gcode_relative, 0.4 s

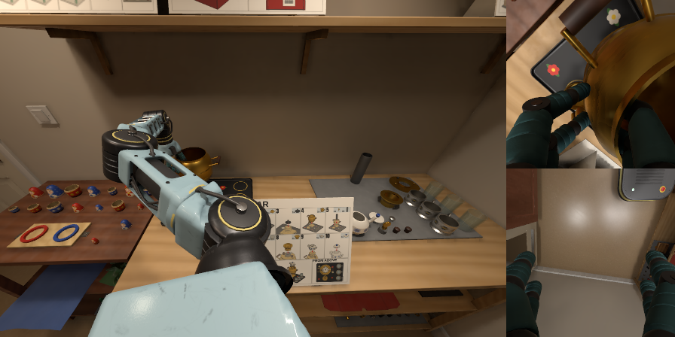R 329 -476 1206, 0 0 -100, 0 100 0, 112, tips 19 -66 131, 19 66 131, -19 66 131, -19 -66 131. L -136 744 1021, 6 3 -100, 77 64 6, 0, tips 19 5 131, 19 -7 130, -19 -6 130, -19 6 130. Base. Head 78 36. Camera 67 89 1456, 17 79 -59, 98 -21 0

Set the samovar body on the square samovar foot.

T2 G91 G1 X6.5 Y0.2 Z-8.4 A1.2 B-0.7 C-0.7 S0.1
T2 M100 (index) 0.0 -0.1 1.0
T2 M100 (middle) 0.0 -0.1 1.5
